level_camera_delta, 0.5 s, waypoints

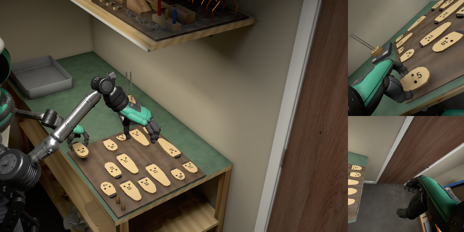R -82 770 1029, 1 100 0, 100 -1 5, 61, tips 15 9 124, 21 85 126, 4 85 125, -12 86 122, -28 88 109. L -409 1181 1485, 2 100 2, -80 3 -60, 45, tips 15 -15 124, 24 -76 126, 7 -73 125, -10 -42 56, -22 -41 51. Base. Camera 1248, 2 56 83, 100 -3 0

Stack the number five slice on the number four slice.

R500500500500500500501t500499500i500500500m500500500r500500500l500500500 L544380641499517500486t501482497i499511498m500508498r500500500l500500500 B500500500
